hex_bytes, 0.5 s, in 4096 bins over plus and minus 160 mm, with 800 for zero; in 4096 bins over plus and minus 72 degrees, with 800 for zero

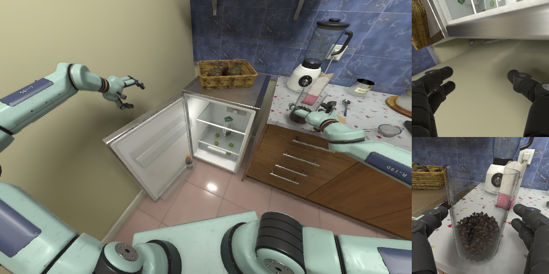R 502 397 569, 15 20 97, 99 0 -15, 121, tips 0 -72 178, 15 71 179, -15 72 179. L -388 396 676, 23 67 71, -49 71 -51, 100, tips 0 62 177, 15 -60 179, -15 -61 178. Camera 1334, 0 73 68, 100 0 0

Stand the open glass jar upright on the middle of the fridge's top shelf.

80580382E80080080042280087980180079E7F68007848027FF801800800800800583800800800800800800800800800
